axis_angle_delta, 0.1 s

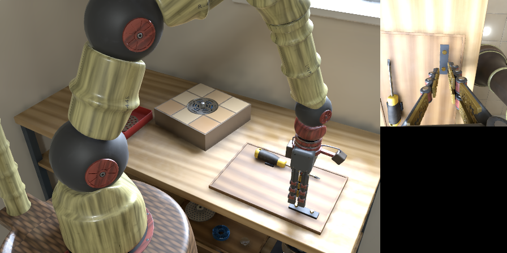R 507 -221 61, 0 0 -100, -99 -11 0, 20. Base. Camera -290 -450 849, 66 48 -57, 57 -82 -3

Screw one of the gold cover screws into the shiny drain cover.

position: 0.1 -0.1 0.0; rotation: -0.63 0.63 -0.45 0.5
